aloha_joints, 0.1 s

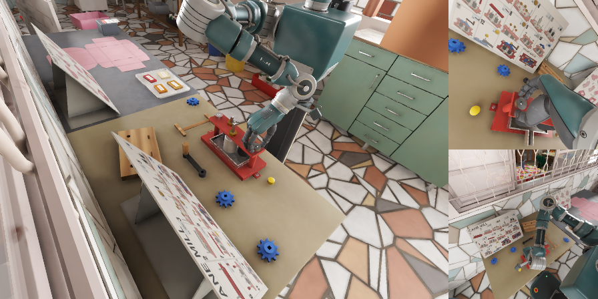R joints 101 -1 -112 127 67 -99 151, 345 79 120, 0 0 -100, 93 -38 0, 30, tips 14 23 124, 24 68 125, 6 68 125, -10 43 56, -22 41 51. Torso joints 710. Base. Camera 821 296 592, -58 -41 -71, -67 74 11
[1.758, -0.010, -1.947, 2.208, 1.171, -1.720, 2.628, 0.31, 0.014, 0.023, 0.124, 0.024, 0.068, 0.125, 0.006, 0.068, 0.125, -0.010, 0.043, 0.056, -0.022, 0.041, 0.051, 0.710, 0.000, 0.000, 0.000]

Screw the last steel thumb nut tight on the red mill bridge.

[1.814, 0.072, -2.015, 2.317, 0.970, -1.538, 2.364, 0.39, 0.015, 0.021, 0.124, 0.024, 0.072, 0.125, 0.006, 0.074, 0.125, -0.010, 0.041, 0.063, -0.021, 0.038, 0.055, 0.710, 0.000, 0.000, 0.000]
